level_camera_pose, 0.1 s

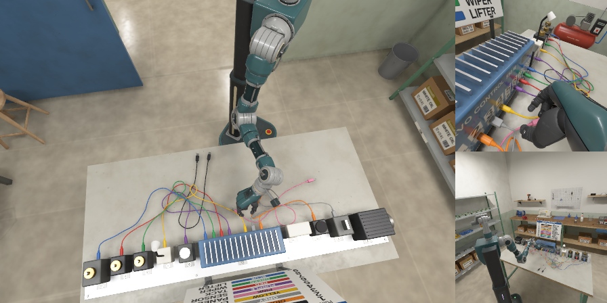R 92 1045 151, 10 92 -39, -97 1 -23, 14, tips 15 26 124, 15 68 125, 6 43 74, -10 41 64, -22 40 59. Base. Camera 1142, 1 92 39, 100 -1 0
R523761288510592461403501477014t500500500i500500500m500500500r500500500l500500500 B500500500

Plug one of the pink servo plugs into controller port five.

R518762292520591464412501453015r500500501l501499501
